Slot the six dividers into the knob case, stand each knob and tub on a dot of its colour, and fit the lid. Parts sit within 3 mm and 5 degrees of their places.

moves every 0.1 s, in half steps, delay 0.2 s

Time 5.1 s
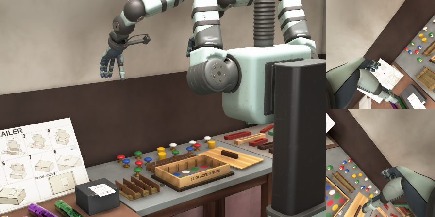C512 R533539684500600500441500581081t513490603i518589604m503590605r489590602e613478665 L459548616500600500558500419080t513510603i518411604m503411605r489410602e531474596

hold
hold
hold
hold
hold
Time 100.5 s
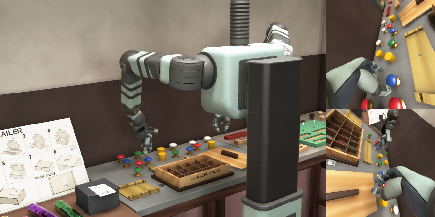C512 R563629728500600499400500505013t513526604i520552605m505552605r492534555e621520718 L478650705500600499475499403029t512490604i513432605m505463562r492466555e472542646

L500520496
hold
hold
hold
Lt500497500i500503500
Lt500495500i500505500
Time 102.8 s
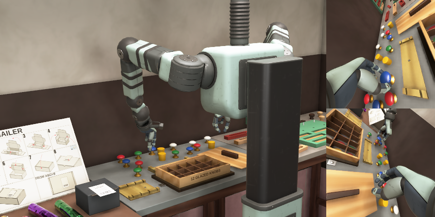C512 R563629728500600499400500505013t513526604i520552605m505552605r492534555e621520718 L487638688500600498477498403018t513483605i513440606m505463557r492465550e469525641

L556500405500496500500
L558500405501496498500
L556500405499496497500
L555502406500496500500
L553506410
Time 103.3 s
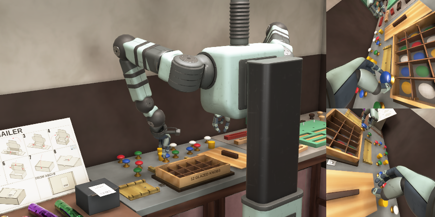C512 R563629728500600499400500505013t513526604i520552605m505552605r492534555e621520718 L501638665500600499481499402018t513483605i513440606m505463557r492465550e466527638

L545512424501498498500
L532520446501498498500
L518518466
L507508486
L502502496
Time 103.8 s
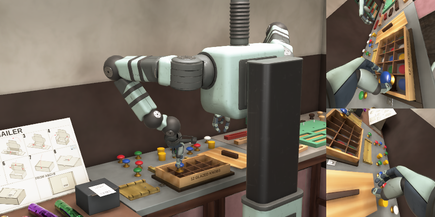C512 R563629728500600499400500505013t513526604i520552605m505552605r492534555e621520719 L513642645500600498484498401018t513483605i513440606m505463557r492465550e457548630

L501500498500500500500
hold
hold
hold
hold
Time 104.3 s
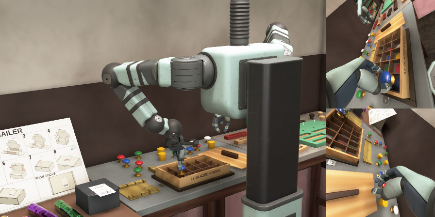C512 R563629728500600499400500505013t513526604i520552605m505552605r492534555e621520719 L513642645500600498484498401018t513483605i513440606m505463557r492465550e457549630

hold
hold
hold
hold
L502500496
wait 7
L501512494497500501500t501494499i500506499
L499524493
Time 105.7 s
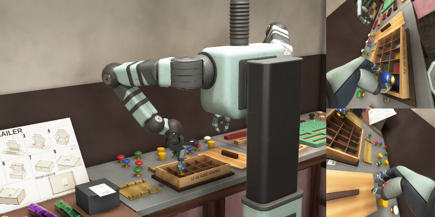C512 R563629728500600499400500505013t513526604i520552605m505552605r492534555e621520719 L513642645500600498484498401018t513483605i513440606m505463557r492465550e457549630

L500530496496500500500
L500530496495500502500
L501522498495500502500
L501518498
L501514498497500501500
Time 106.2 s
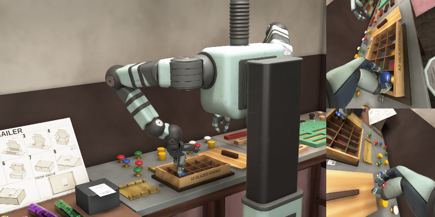C512 R563629728500600499400500505013t513526604i520552605m505552605r492534555e621520719 L513650644499600494484493402018t513483605i512440606m505463557r492465550e461551634

L500510496
L500504496
L500502496
hold
hold
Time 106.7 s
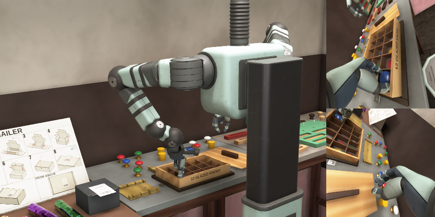C512 R563629728500600499400500505013t513526604i520552605m505552605r492534555e621520719 L513652644499600492483492402018t513483605i512440606m505463557r492465550e462552635

Lt501496499i501505499
Lt500499500i500502500
Lt500501500i500499500
hold
Lt500501500i500499500
Lt500502500i500499500
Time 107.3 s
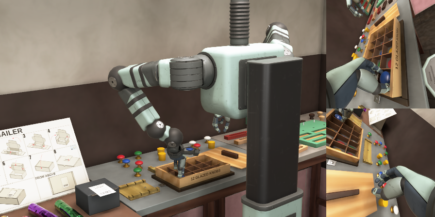C512 R563629728500600499400500505013t513526604i520552605m505552605r492534555e621520719 L513652644499600492483492402020t513483605i512438606m505463557r492465550e462552635

Lt500503500i500497500
Lt500504500
hold
Lt500505500i500496500
hold
Lt500505500i500495500
L501494498t500506500
L500474500i500494500
L496454509t500506500i500494500
L486458544500508500500t500502500i500498500m500500501r500500501
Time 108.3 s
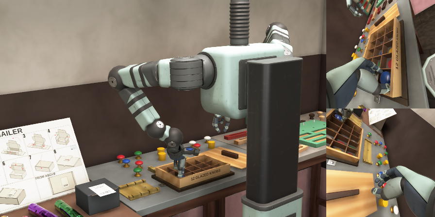C512 R563629728500600499400500505013t513526604i520552605m505552605r492534555e621520719 L513651644499600492484492402022t513486604i513437605m505463557r492465550e462550636

L478474580500516500500t500497500i500502500m500500503r500501503
L471488599500520500500t500496500i500503500m500500504r500501504
L470494605503524499500t500496500m500500504
L469496605503528499500r500501502
L470498603503528499500i500501500e515494511
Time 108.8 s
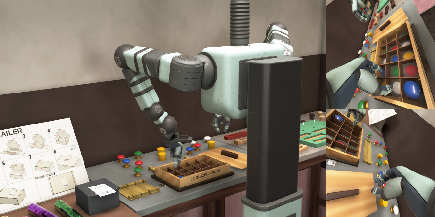C512 R563629728500600499400500505013t513526604i520552605m505552605r492534555e621520719 L508644663498600493472493404025t513487604i513435605m505463560r492466553e470530643

L472498602504528497500m500500501r500500501e512508512
L472498602504530497500
L471498604503530499500
L471498604503528499500
L471498604504524497500
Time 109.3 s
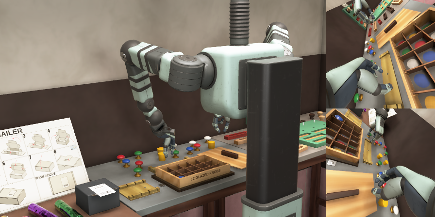C512 R563629728500600499400500505013t513526604i520552605m505552605r492534555e621520719 L500644693499600496446496416023t513485604i513436605m505464562r492466555e475533647

L472502597504520497500
L478508576503514499500
L483510550503508499500
L491506524
hold
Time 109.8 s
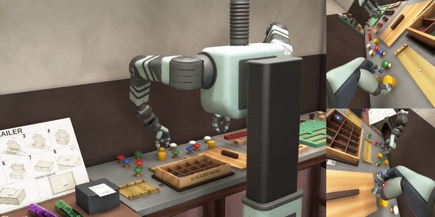C512 R563629728500600499400500505013t513526604i520552605m505552605r492534555e621520718 L493646718500600498431498428023t513485604i513436605m505463562r492466555e481550652

hold
hold
hold
hold
hold
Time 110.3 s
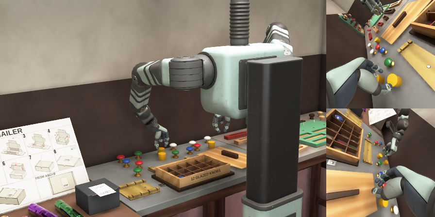C512 R563629728500600499400500505013t513526604i520552605m505552605r492534555e621520718 L492646720500600498430498428023t513485604i513436605m505464562r492466555e482552652

hold
hold
hold
hold
L499496497
hold
hold
L500498496
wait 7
L503514495t500504500i500496500
L503530493
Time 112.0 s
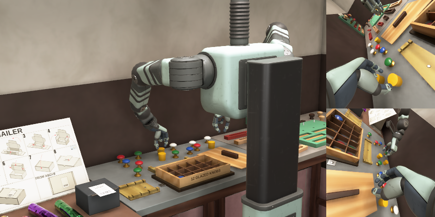C512 R563629728500600499400500505013t513526604i520552605m505552605r492534555e621520718 L492646720500600498430498428023t513485604i513436605m505464562r492466555e481551652

L503536493500502500500
L502532496
L500518496
hold
L500498496
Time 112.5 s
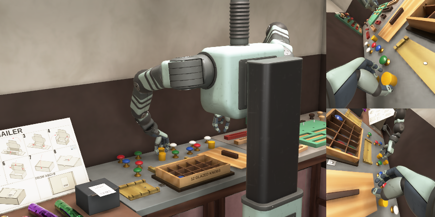C512 R563629728500600499400500505013t513526604i520552605m505552605r492534555e621520718 L493654720500600498430498429028t513489604i513432605m505463562r492466555e484560651

hold
Lt500497500i500502500
Lt500494500i500505500
hold
Lt500495500i500505500
Lt500496500i500505500
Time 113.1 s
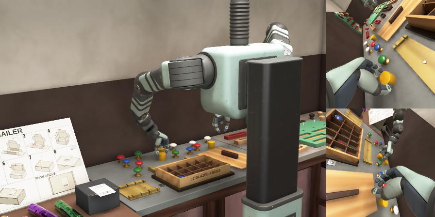C512 R563629728500600499400500505013t513526604i520552605m505552605r492534555e621520718 L493654720499600498430498429021t513484604i513436605m505463562r492466555e484560651

Lt500496500i500505500
Lt500499500i500502500
Lt500496499i501505499m500500498r500500499
L500494496m500500497r500500497
L500474496t500494499i500506499
L501450494502502501500m500500497
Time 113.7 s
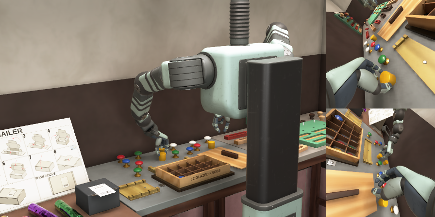C512 R563629728500600499400500505013t513526604i520552605m505552605r492534555e621520718 L493654720499600498430498429019t513483604i513439605m505463561r492466554e483560651

L503432475502510501500r500500498
L505428452500520500500m500500498
L507448424500534500500
L508474402500546500500
L510490394498554499500e484466486
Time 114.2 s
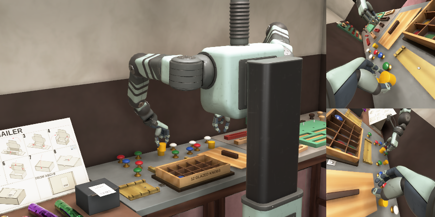C512 R563629728500600499400500505013t513526604i520552605m505552605r492534555e621520718 L494639710499600499420499440018t513482604i512439605m505463557r492466551e478539651

L511498392498558499500
L511502392500560500500
L512502393499560502500
L512504395497554501500
L508508402498544499500
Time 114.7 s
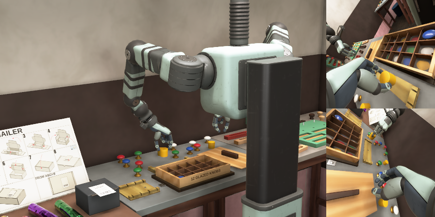C512 R563629728500600499400500505013t513526604i520552605m505552605r492534555e621520718 L497637681499600500401499490018t513482604i512439605m505463557r492466551e479529649

L506516426500532500500
L503522451500520500500
L503516475
hold
hold
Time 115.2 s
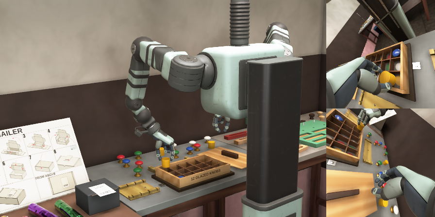C512 R563629728500600499400500505013t513526604i520552605m505552605r492534555e621520718 L498641664499600500401499516018t513482604i512439605m505463557r492466551e482528651

hold
L499498497
hold
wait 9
L503512495
L503526493501502503500
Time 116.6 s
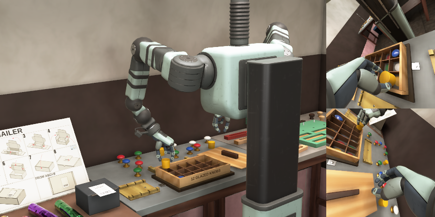C512 R563629728500600499400500505013t513526604i520552605m505552605r492534555e621520718 L498641665499600499401499516018t513482604i512439605m505463557r492466551e482528651

L503532495
L502530496501500503500
L500526496501500503500
L500520496501500503500
L501516498
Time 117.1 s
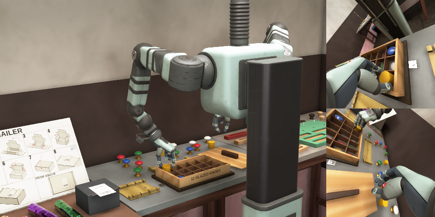C512 R563629728500600499400500505013t513526604i520552605m505552605r492534555e621520718 L498650664496600499401496517018t513482604i512439605m505463557r492466551e483535653

L501512498
L501506498
hold
hold
hold
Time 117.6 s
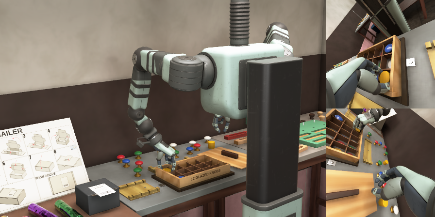C512 R563629728500600499400500505013t513526604i520552605m505552605r492534555e621520718 L499652664496600500402496517018t513482604i512439605m505463557r492466551e483537653

Rt500496501i500505501m500497498
Rt499485502i498518502m499488488
Rt500472501i497529501m499483472
Rt500468498i494530498m500490466
Rt500476497i495520496m501497472
Ri496510497m501501484
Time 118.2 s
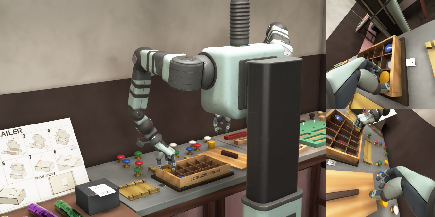C512 R563629728500600499400500505035t512508607i518575608m504537586r492534555e621520718 L499652664496600500402496517018t513482604i512439605m505463557r492466551e483537653

hold
hold
Rt500504501i499499500m500500499 Lt500496499i501505499m500500499r500499499
Rt500508501i499494501 Lt500498500i500502500
Rt501511501i500491501 Lt500501500i500499500m500500501r500501500
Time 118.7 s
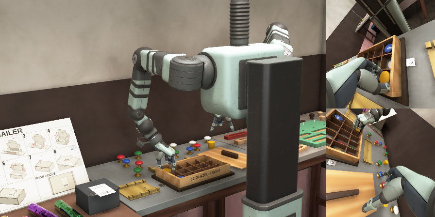C512 R563629728500600499400500505060t512490603i513589604m505537563r492534555e621520718 L499652664496600500402496517018t513482604i512439605m505463557r492466551e483537653

Rt500511500i500490501 Lm500500501r500501501
Rt500511500i500490500 Lt500501500i500499500
Rt500510500i500489500 Lt500502500i500499500
Rt500505500i500495500 Lt500503500i500498500
Rt500503500i500495500
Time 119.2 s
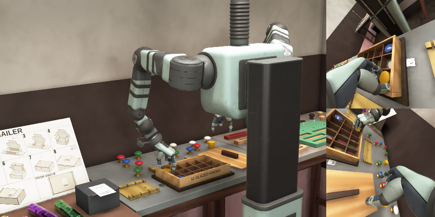C512 R563629728500600499400500505035t513507605i513573605m505537563r492534555e621520718 L499652664496600500402496517019t512483604i512438605m505463557r492466551e483537653

Rt500507500i500493500m500500499 Li500497500
Rt500498500i500499500 Lt500504500
R498498499t500499500i500498500 L499496497
R493504519t500498500i500502500 L499478497t500505500
R486514544 L498452495500498500500i500496500
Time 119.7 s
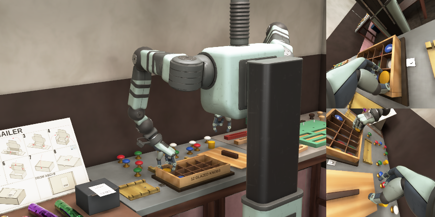C512 R563629729500600499400500505030t513510605i513567605m505537562r492534555e621520718 L499651664496600500401496517021t512484604i512437605m505463558r492466551e483537653

R477524569 L492428489500478500500t500502500i500498500
R472534588502502501500 L483416479500452500500t500499500i500501500m500500502r500500502
R468538596 L472426465501436498500m500500503r500500503
R467540593503502499500 L460444453501430498500t500498500m500500504r500500503
R475540572 L455466446501428498500r500500502
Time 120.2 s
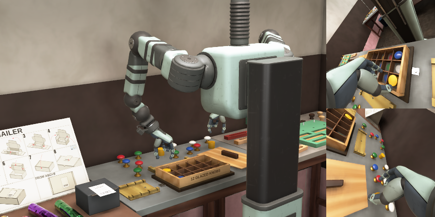C512 R557637749500600499400500506030t513510605i513568605m505537562r492534555e612531723 L495634660496600499401496485024t512486604i512435605m505464559r492466553e478519645

R484538548502502501500 L454484443503428499500m500500502
R494524526 L454494443503428499500r500500501
R499508506 L453498440501430498500
L448498436501430498500
L445498434503432499500
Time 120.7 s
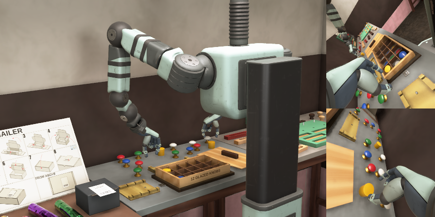C512 R553645761500600499400500507030t513510605i513568605m505537562r492534555e605544724 L483629645498600498433497425023t512485604i512436605m505464562r492466555e461513625

R501496498 L451500440502446501500
L462500454500464500500
L480500473500480500500
hold
L501498498
